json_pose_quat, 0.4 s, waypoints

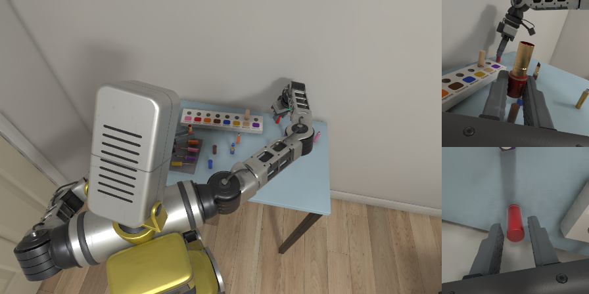R 427 -646 44, 20 1 -98, -6 100 0, 30. L 393 -223 149, -2 -100 0, -100 2 0, 18. Base. Camera -216 -89 999, 50 -22 -84, -35 -94 3
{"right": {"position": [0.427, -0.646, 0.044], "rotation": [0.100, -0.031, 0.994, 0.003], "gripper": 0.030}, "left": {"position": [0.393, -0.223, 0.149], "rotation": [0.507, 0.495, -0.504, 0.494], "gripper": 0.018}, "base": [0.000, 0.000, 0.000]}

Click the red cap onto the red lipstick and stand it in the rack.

{"right": {"position": [0.427, -0.646, 0.031], "rotation": [0.101, -0.032, 0.994, 0.003], "gripper": 0.000}, "left": {"gripper": 0.000}}
